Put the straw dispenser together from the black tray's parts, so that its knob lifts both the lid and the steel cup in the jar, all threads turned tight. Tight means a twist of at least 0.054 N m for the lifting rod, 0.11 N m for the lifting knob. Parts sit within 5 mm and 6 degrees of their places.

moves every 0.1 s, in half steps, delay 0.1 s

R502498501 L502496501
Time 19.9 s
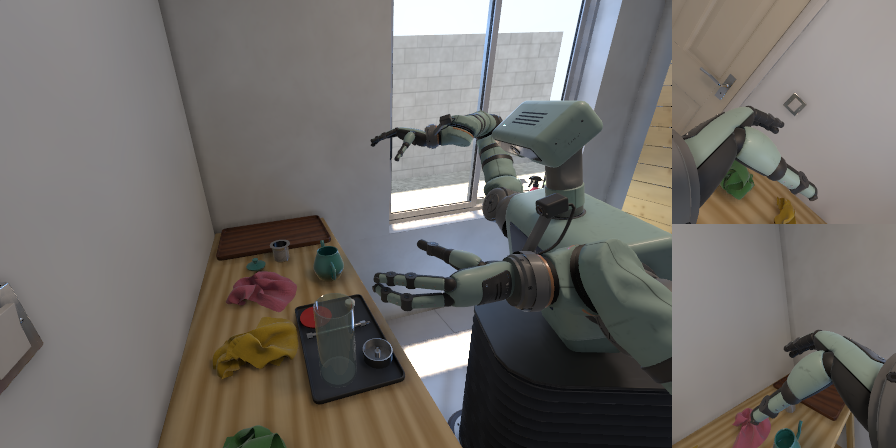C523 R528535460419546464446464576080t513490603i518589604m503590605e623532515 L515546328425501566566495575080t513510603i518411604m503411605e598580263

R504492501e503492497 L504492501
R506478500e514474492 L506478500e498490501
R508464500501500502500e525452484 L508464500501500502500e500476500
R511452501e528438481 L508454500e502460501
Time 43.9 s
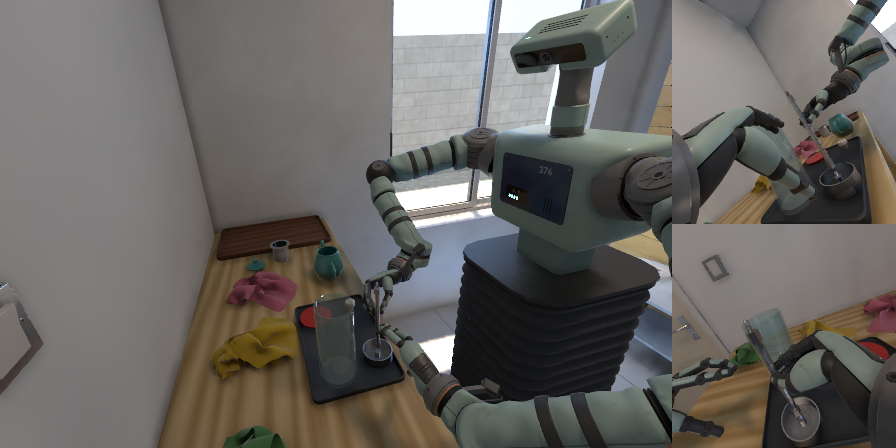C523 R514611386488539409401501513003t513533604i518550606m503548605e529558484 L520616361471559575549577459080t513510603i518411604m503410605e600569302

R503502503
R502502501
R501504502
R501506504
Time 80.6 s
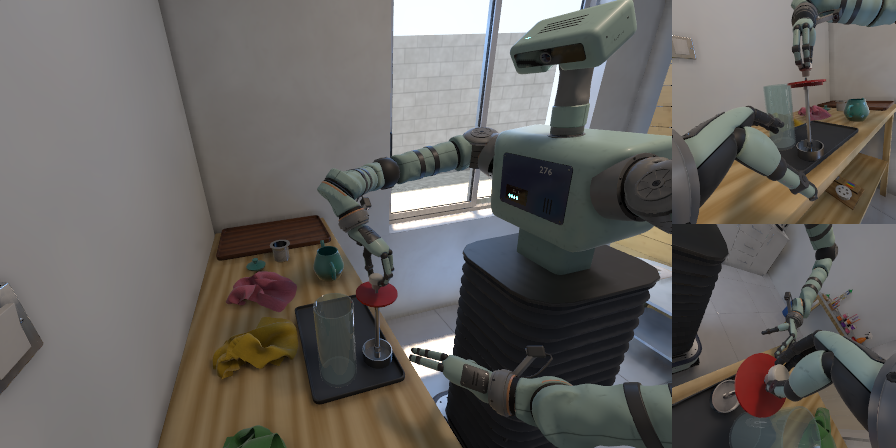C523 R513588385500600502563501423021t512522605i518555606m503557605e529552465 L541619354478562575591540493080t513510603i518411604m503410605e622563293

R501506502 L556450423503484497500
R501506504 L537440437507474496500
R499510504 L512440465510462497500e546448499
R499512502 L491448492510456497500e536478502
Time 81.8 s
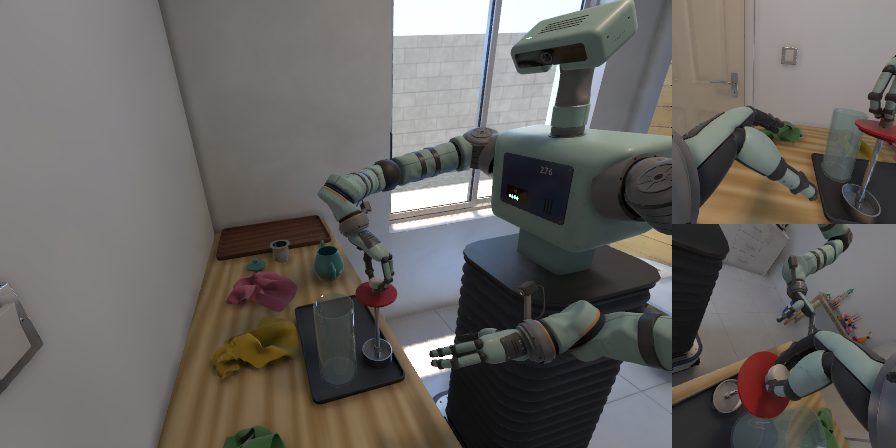C523 R513591385501600502563501423021t513522605i518555606m503557605e529554465 L541603349432554550570527565080t513510603i518411604m503410605e623550291

L477524557511452495500e404606556
L476526559511452497500e415614573
L477528561510454497500e442628591
L479532561510454497500e471638607
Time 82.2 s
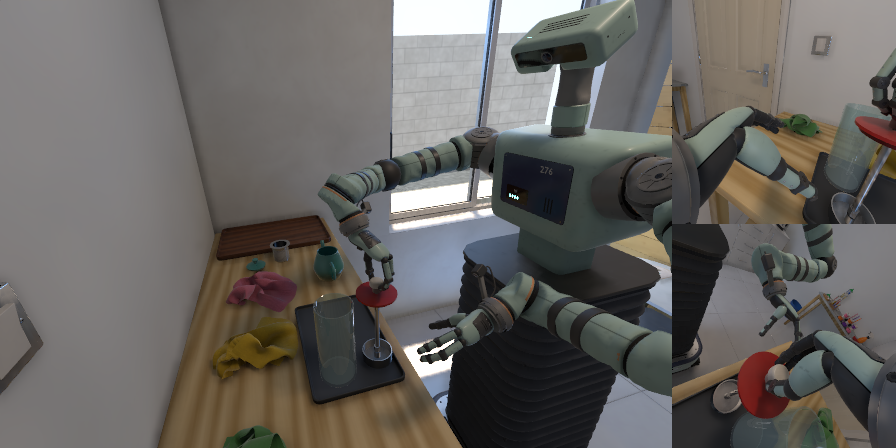C523 R513591385500600502563501423021t513522605i518555606m503557605e529554465 L534609362419553525540518590080t513510603i518411604m503410605e603572302

L482536560510454497500
L484536557510454499500
L484538557510454499500
L484542557510454499500
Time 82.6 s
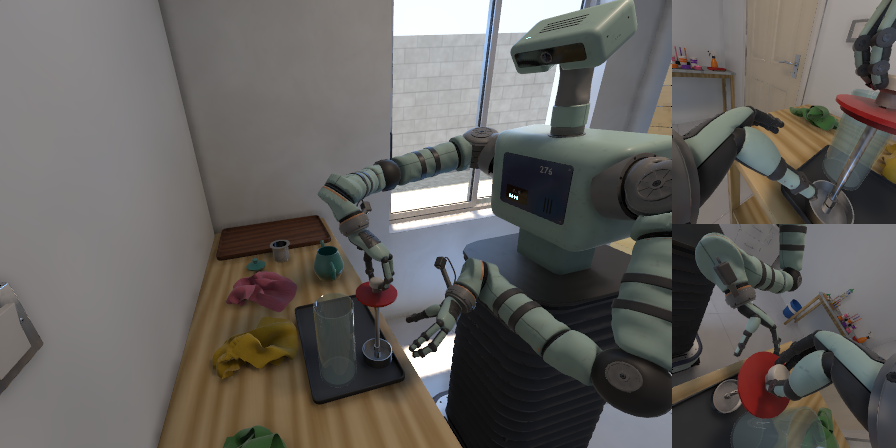C523 R513591385500600502563501423021t513522605i518555606m503557605e529554465 L529617374416555501508510599080t513510603i518411604m503410605e600600328

L484542557510456499500
L487542554510458499500
L491538547508464500500
L494528535506474500500
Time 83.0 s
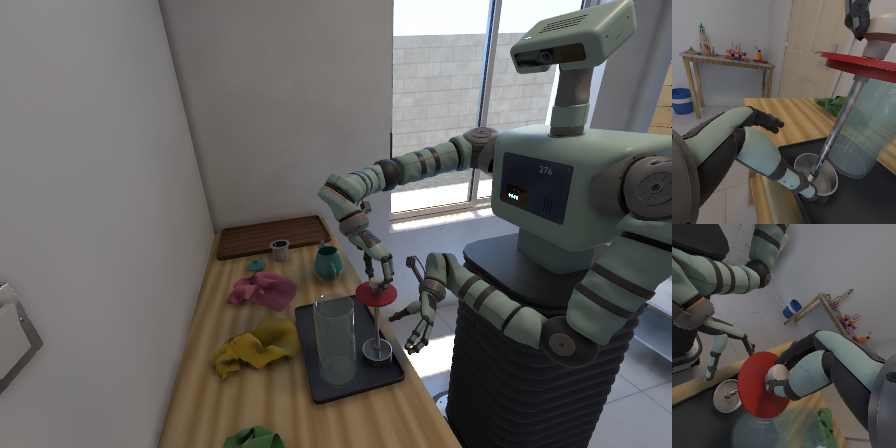C523 R513591385501600501563501423021t513522605i518555606m503557605e529554465 L526627385421557478475503597080t513510603i518411604m503410605e601612359

L494518521504484499500e485492542
L489514505e475488507
L479516494e469484488
L469522488e464480484
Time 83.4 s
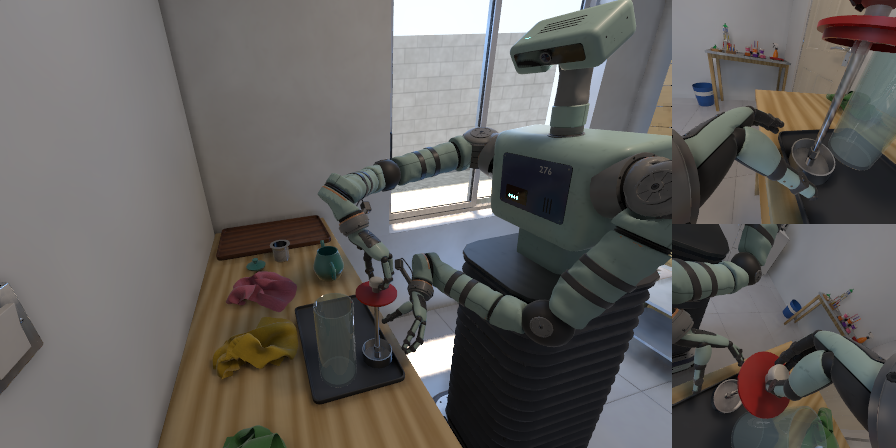C523 R513591385501600501563501423021t513522605i518555606m503557605e529554465 L524632389423558471466501594080t513510603i518411604m503410605e598611370

L464524486e460476485
L466522485502500499500
L471518488
L481512491
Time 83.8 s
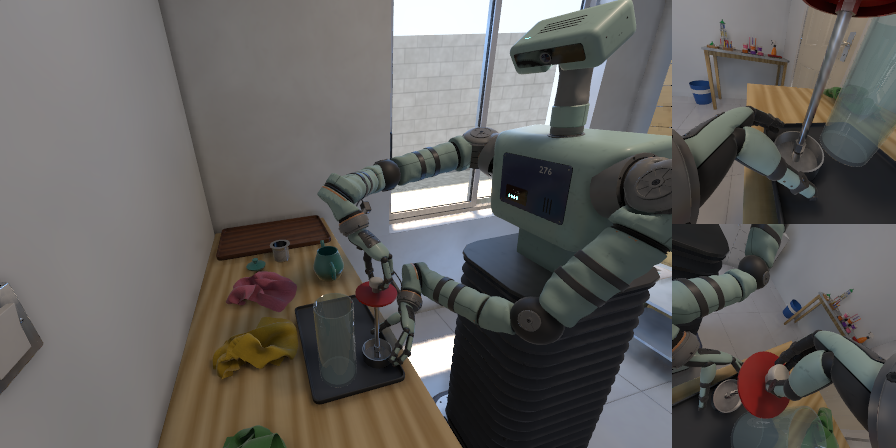C523 R513591385501600501563501423021t513522605i518555606m503557605e529554465 L517637386423558471465501594080t513510603i518411604m503410605e590606368

L490506495
hold
hold
Lt500499500i500501500m500501500
Lt500495501i500505501m500505500
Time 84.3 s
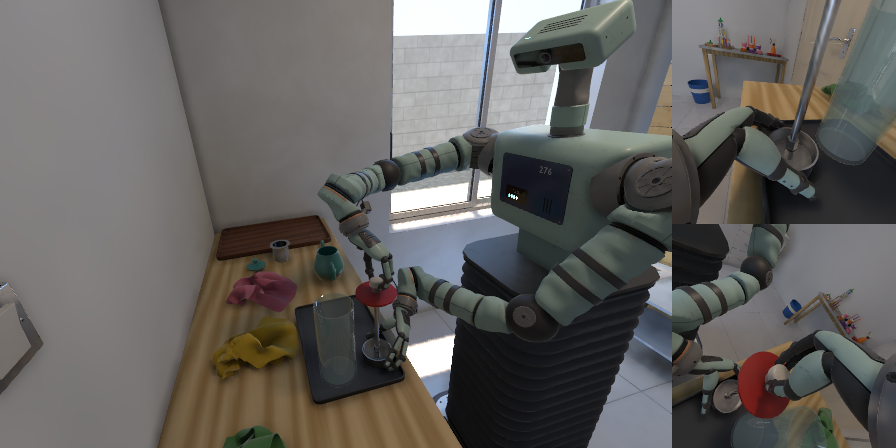C523 R513591385501600501563501423021t513522605i518555606m503557605e529554465 L514639385424558472466500594080t513510603i518411604m503410605e587604367

Lt500496501i500505501
Lt500492501i500507501m500505500
Li500506500m500505500
Lt500495500m500505500
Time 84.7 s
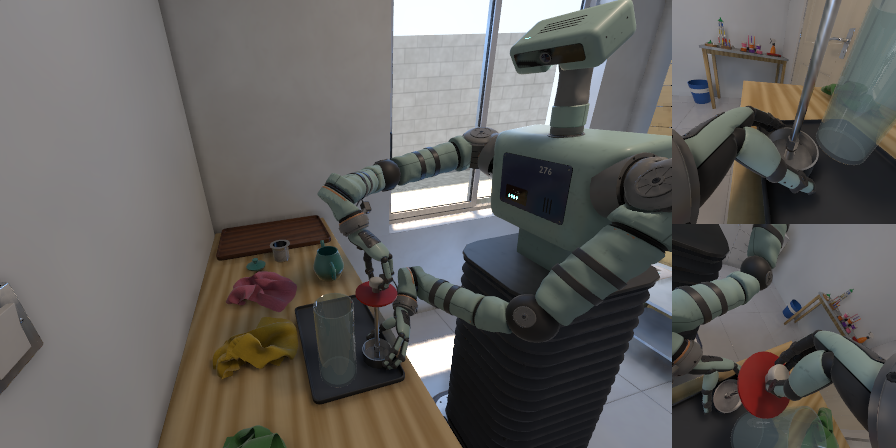C523 R513591385501600501563501423021t513522605i518555606m503557605e529554465 L514639385424558472466500594074t513504605i518418606m503416605e587604367

Lt500496500i500499500m500505500
Lt500496500m500505500
Lt500495500m500505500
Lt500495500i500505500m500502500
Lt500486500i500511501m500505500
Lt501477499i500516501m500508500
Lt501476499m500509500
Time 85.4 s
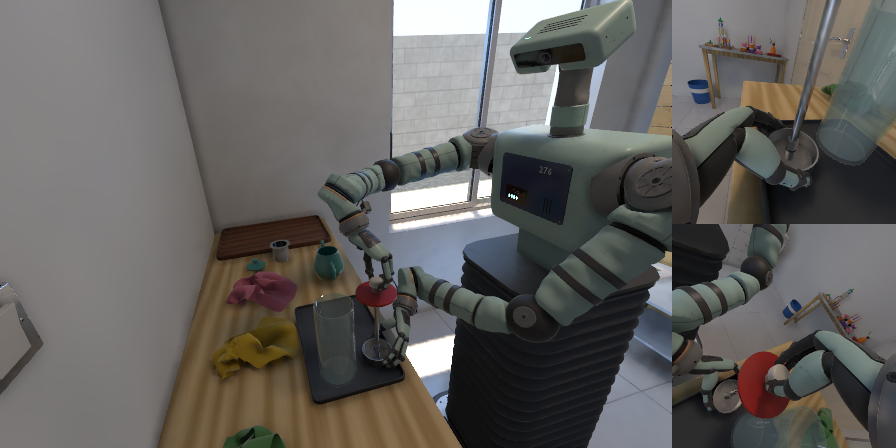C523 R513591385501600501563501423021t513522605i518555606m503557605e529554465 L514639385424558472466500594064t513498605i518421606m503421605e587604367

Lt501475498i499516500m500511499
hold
hold
hold
Lt503475498i500512501
Lt502475498
hold
Li499513500m501510500
Lt501475498
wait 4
R502500501500524500500
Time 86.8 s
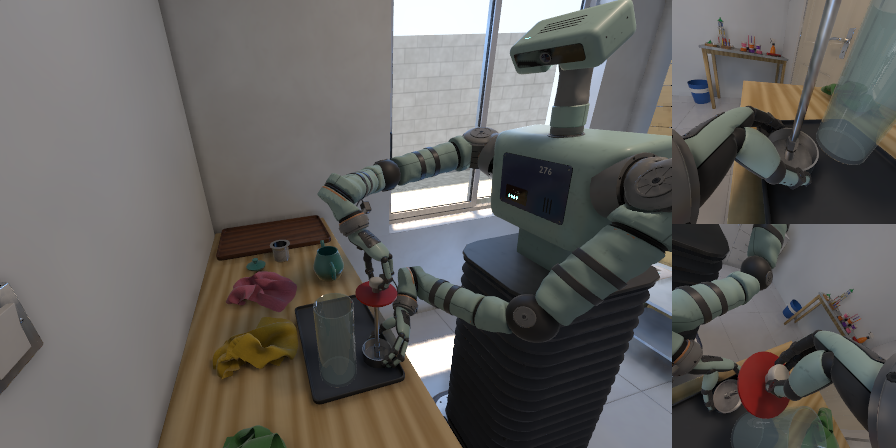C523 R513591385501600501563501423021t513522605i518555606m503557605e529554465 L514639385424558472466500594063t513497605i517422605m503421605e587604367

R502500499500552500500
R502500499500582500500
R502500499500604500500
R502500499498612501500
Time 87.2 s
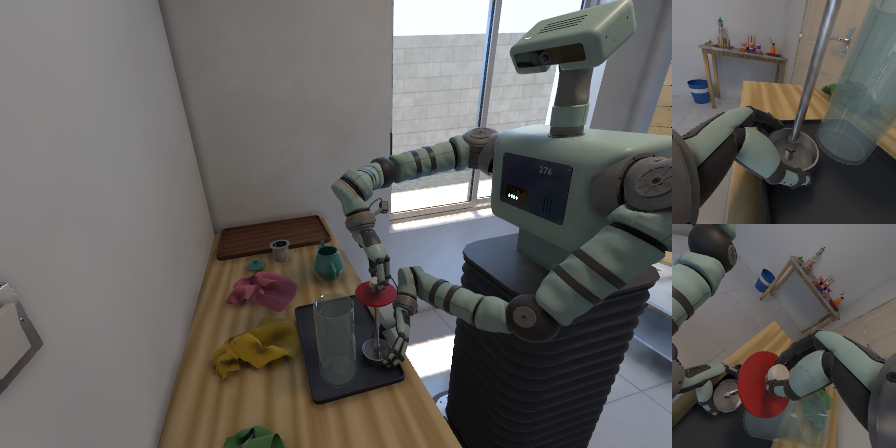C523 R513591385501600502522502402021t513522605i518555606m503557605e528554473 L514639385424558472466500594063t513497605i517422605m504421605e587604367

R502500499498614501500
R503500497498616499500
R501500496498618499500
R501500496498616501500 L502496499501500502500
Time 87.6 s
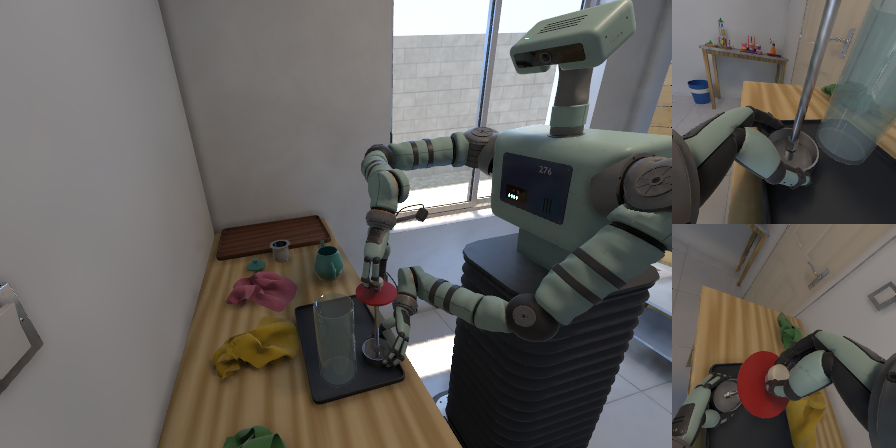C523 R513591385502600500440501420021t513522605i518555606m503557605e527545479 L514639385424558472466500594063t513497605i518422605m504421605e587604367

R499500498500616500500
R500500500500618500500
R500500500501614502500
R502500499501592502500
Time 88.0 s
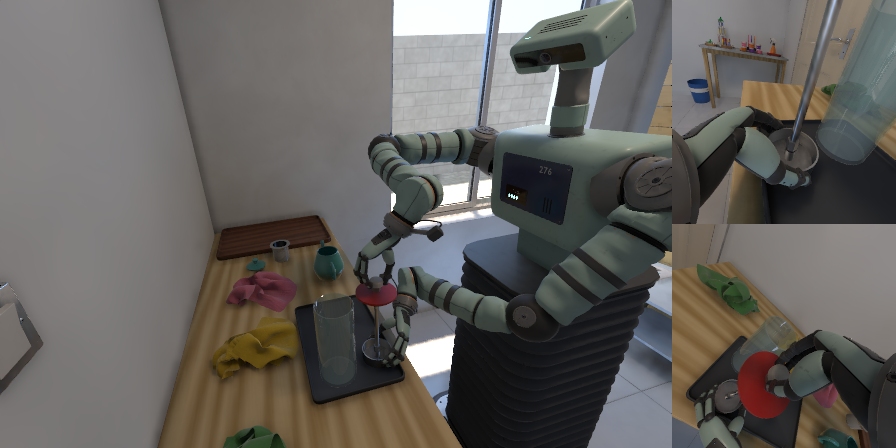C523 R512591384502600497400501495021t513522605i518555606m503557605e529536463 L514639385423558472466500594063t512497605i517422605m504421605e587604367

R502500499501566502500
R502498501501536502500
hold
hold
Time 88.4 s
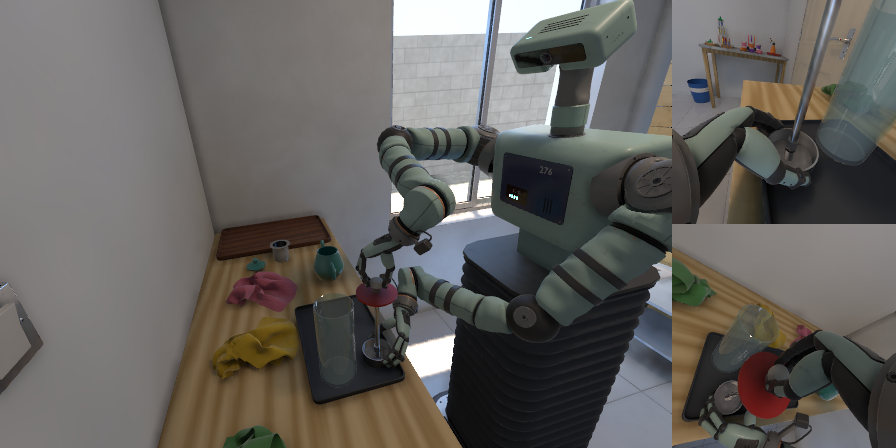C523 R512591384499600497406500535021t513522605i518555606m503557605e533530450 L514639385423558472466500594063t512497605i517422605m503421605e587604367

Rt501512497i500493498m500495498
R502500501t500504499i500498499m500498499
Rt500499500i500501500m500501500
Rt500499500i500501500
Rt500498500i500502500m500502500
Rt500498500i500503500m500503500
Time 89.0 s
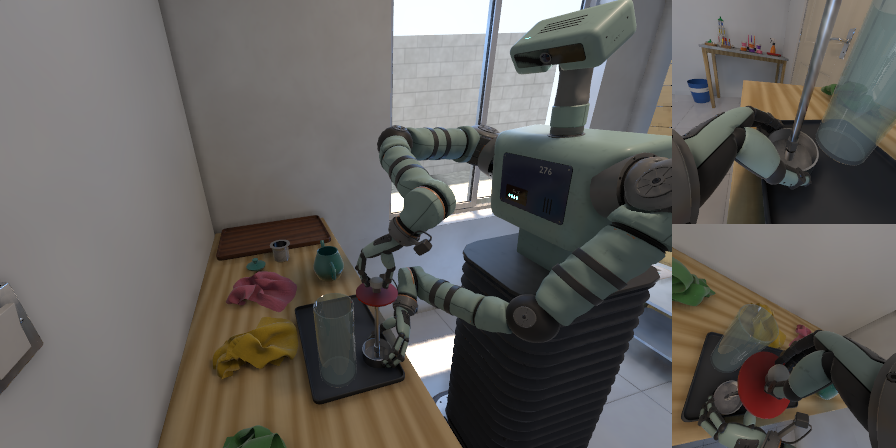C523 R512591384499600498406500535025t513520605i518557606m503558605e534530450 L514639385423558472466500594063t512497605i517422605m503421605e587604367

Rt500495500i500507500m500506500
Rt500494499i499508499m500507500
R502496501m500504500
Rt500498500i500502500
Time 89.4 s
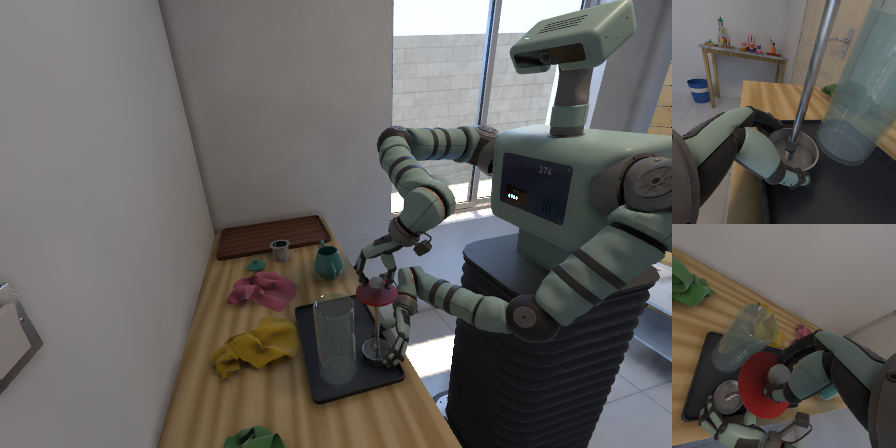C523 R512591384499600498406500535034t513516605i518562606m503563605e534530450 L513639385423558472466500594063t512497605i517422605m503421605e587604367

R502496501500496500500
R502496501502476499500
R503494503504450501500
R503496503502420501500
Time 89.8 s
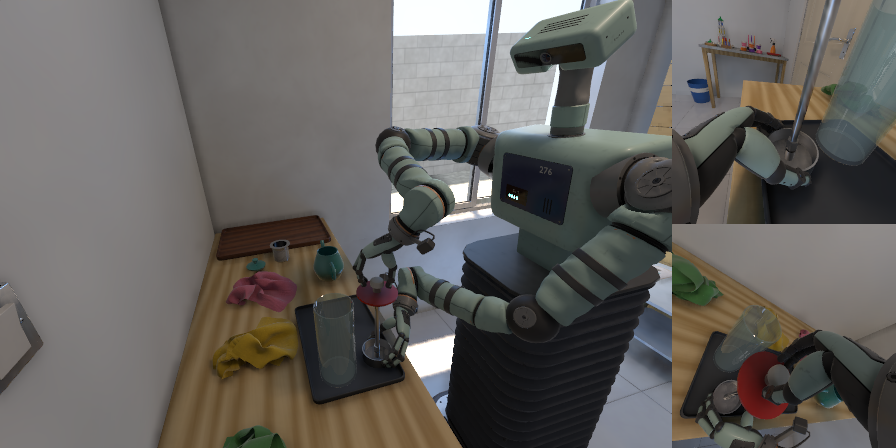C523 R512591384500600499403500522038t513514605i518565606m503565605e533530451 L514639385423558472466500594063t512497605i517422605m503421605e588604367

R502498501500396500500
R502496501500384500500
R503496503500382500500
R505498503500382500500
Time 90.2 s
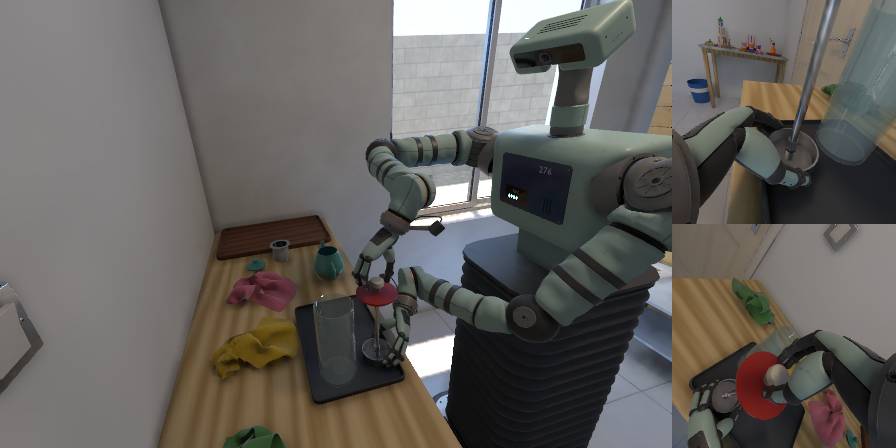C523 R513591384500600501415501447038t513514605i518565606m503565605e527540469 L513639385423558472466500594063t512497605i517422605m503421605e588604367

R504498501498382501500
R502496499498384501500
R500496500498384501500
R502498499500384500500
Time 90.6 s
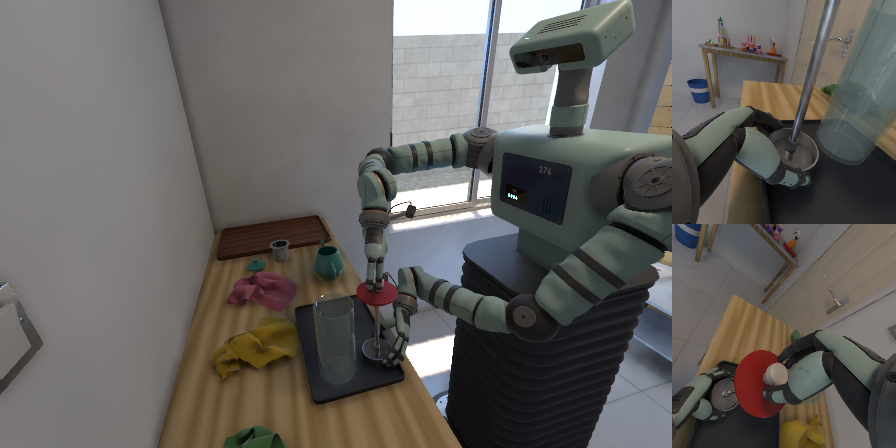C523 R513591385499600501487501401038t513514605i518565606m503565605e527548480 L513639385423558472466500594063t512497605i517422605m503421605e588604367

R502498501500382500500
R504498501500382500500
R504496499500386500500
R504496499500406500500
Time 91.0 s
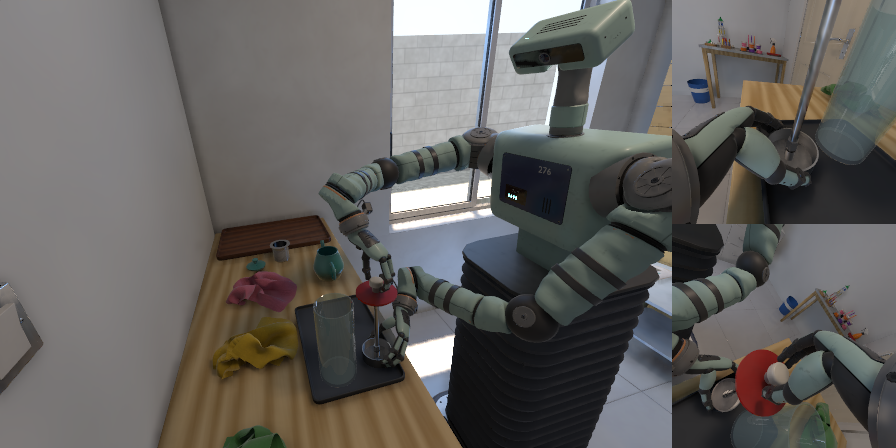C523 R513591385500600500568500427038t513514605i518564606m503565605e529553467 L513639385423558472466500594063t513497605i517422605m503421605e588604367

R506496500501432502500
R505496503501464502500
R503496503502488501500
hold
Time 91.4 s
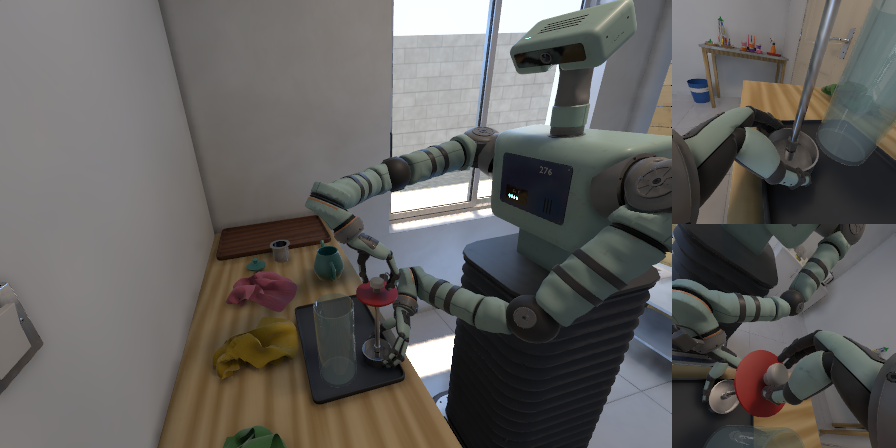C523 R513591385501600499592499462038t513514605i518564606m503565605e533549450 L514639385423558472466500594063t512497605i517422605m503421605e588604367

hold
Rt500504500i500497500m500497500
Rt500506500i500494500m500495500
Rt500506500
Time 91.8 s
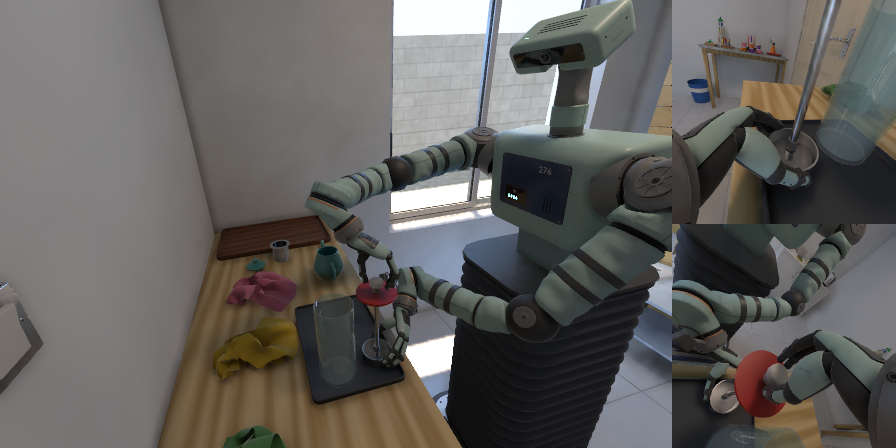C523 R513590385500600500592500462035t513515605i518563606m503564605e534549449 L513639385423558472466500594063t512497605i517422605m503421605e588604367

Rt500506500i500494500m500495500
Rt500505500i500494500m500495500
Rt499503500i500494500m500495500
Rt500500499i500499499m500495500
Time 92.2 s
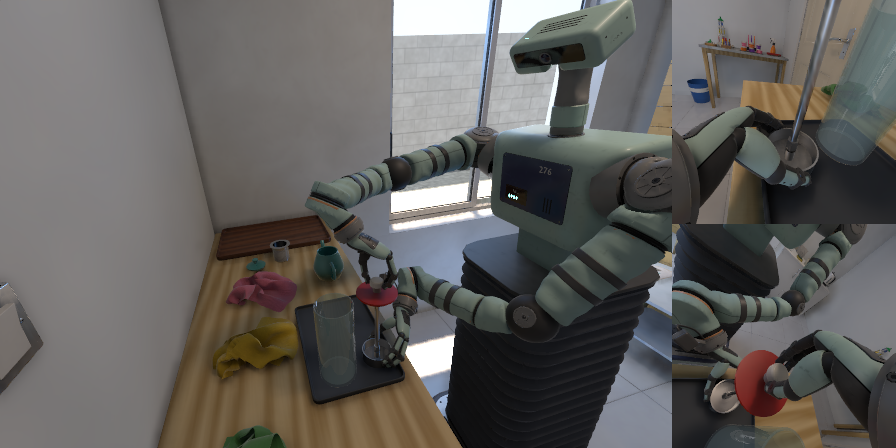C523 R513590385500600500592500462024t513520605i518557606m503558605e534549449 L513639385423558472466500594063t512497605i517422605m503421605e588604367

Rt500503499i499497499m501500500
Rt501511497i499493498m500499499
Rt501517496i499490498m500498499
R502498501500504500500t501514497m500497499
R504498501500524500500m500496499
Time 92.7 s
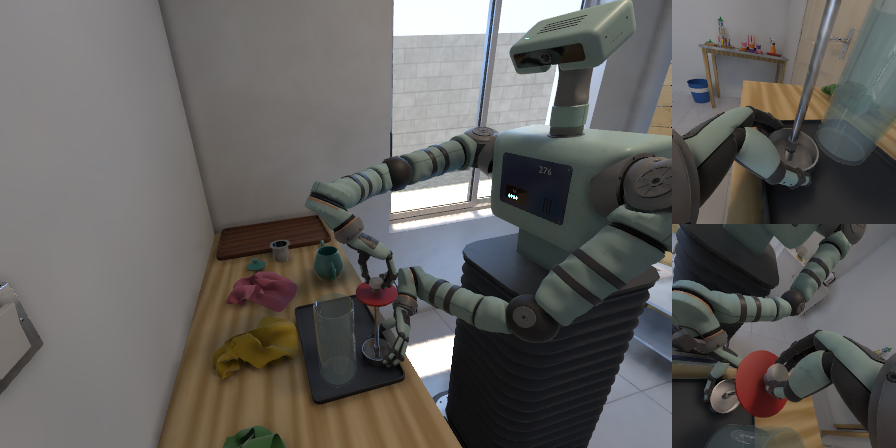C523 R513591385500600500592500461022t513522604i518556606m503557605e534549449 L513639385423558472466500594063t513497605i517422605m503421605e588604367

R504498501501550502500t501513497
R502498501501582502500t502514496i500490497
R502498501498606501500t502516496i500489497
R502498501498616499500t502518495i499488496m501495498
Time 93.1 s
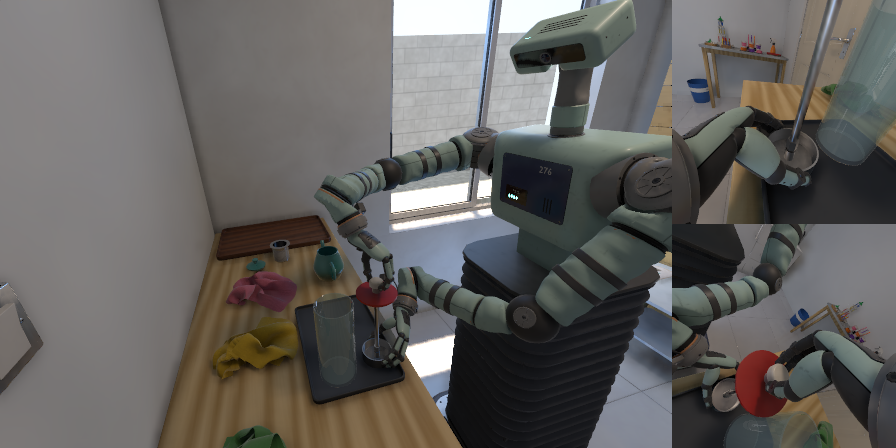C523 R513591385499600501564501424022t513521605i518556606m503556605e530552461 L513639385423558472466500594063t513497605i517422605m503421605e588604367

R502496499498618499500 L502496499
R501498498498618501500
R503498497498616501500
R503498497498616499500
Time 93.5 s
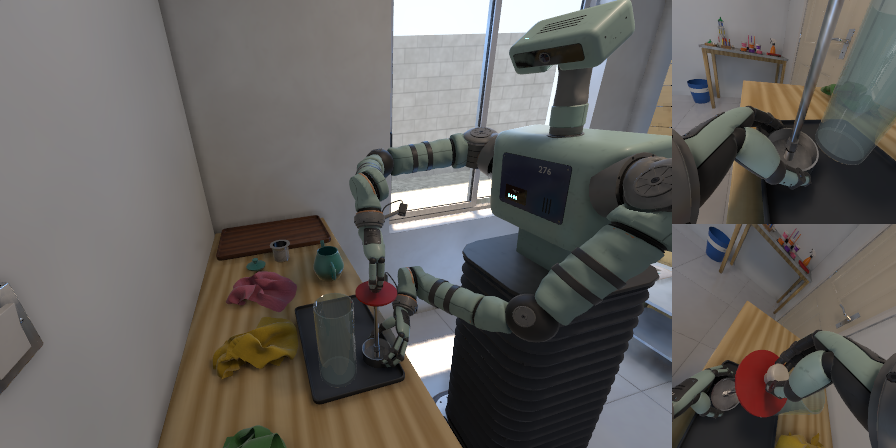C523 R513591385500600501481501402022t513522605i518555605m503556605e527548479 L513639385423558472466500594063t512497605i517422605m503421605e587604367

R503498495498616501500
R501498496498618501500
R499498498498620501500
R502498499500618500500
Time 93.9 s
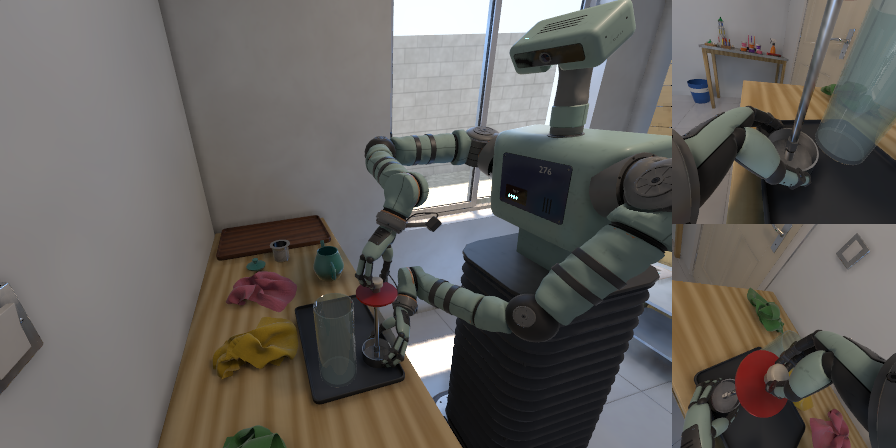C523 R513591385501600499412500452022t513522605i518555605m504556605e527539472 L513639385423558472466500594063t512497605i517422605m503421605e587604367

R502498499502614499500
R502498499502592501500
R502498501502566501500
R502496501500536500500
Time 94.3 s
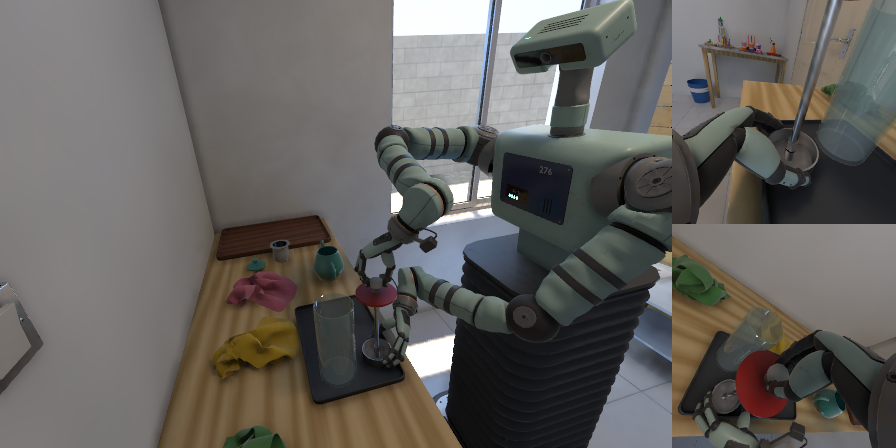C523 R512591384500600499403500525022t513522605i518555605m504556605e532530453 L513639385423558472466500594063t512497605i517422605m503421605e587604367

R502498501500512500500
hold
hold
R502498501500500500500t502513497i500491498m500496499
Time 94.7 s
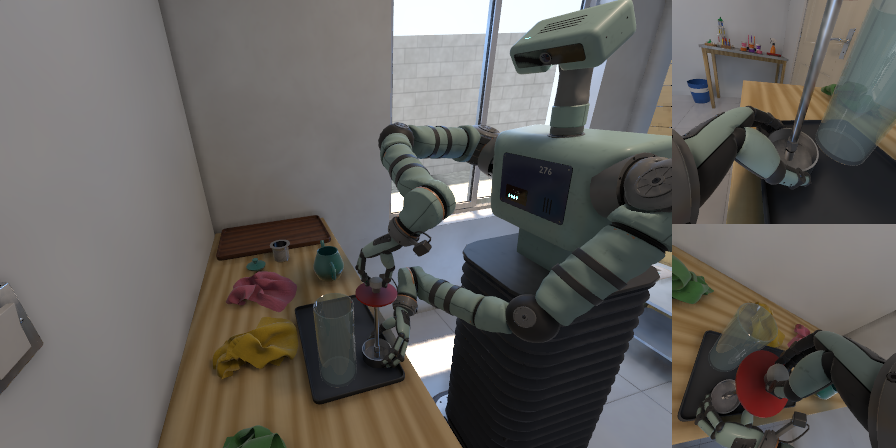C523 R512591384500600500406500535022t513522605i518555605m504556605e534528449 L513639385423558472466500594063t512497605i517422605m503421605e587604367

Rt501505499i500497499m500499499
Rt500499500i500501500m500501500
Rt500499500m500501500
Rt500498500i499502500m500502500
Rt500498500i500502500m500503500
Rt500495500i500507500m500506500
R502496501t500494500i500507500
Rt500496500m500504500
